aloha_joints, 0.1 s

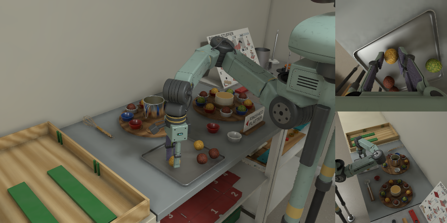R joints 15 107 -86 127 -74 83 50, 466 291 857, 0 0 -100, 89 -46 0, 35. Torso joints 614. Base. Camera -85 892 1445, 62 -64 -45, -71 -71 2
[0.258, 1.866, -1.506, 2.218, -1.295, 1.445, 0.864, 0.30, 0.614, 0.000, 0.000, 0.000]

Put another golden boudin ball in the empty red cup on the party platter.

[0.287, 1.889, -1.447, 2.178, -1.240, 1.489, 0.801, 0.28, 0.614, 0.000, 0.000, 0.000]
